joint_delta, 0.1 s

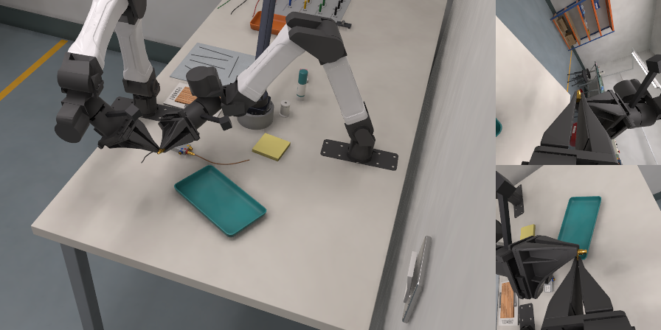R joints 2 11 102 74 47 101, 361 -141 154, -11 68 -73, 96 -11 -25, 3. L joints 72 25 119 -40 135 -114, 357 -118 159, 89 -42 -17, -11 -57 82, 7. Camera 1264 280 1028, -71 -17 -68, -26 96 4

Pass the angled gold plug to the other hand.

R500500500499500501511 L500500500500500500493
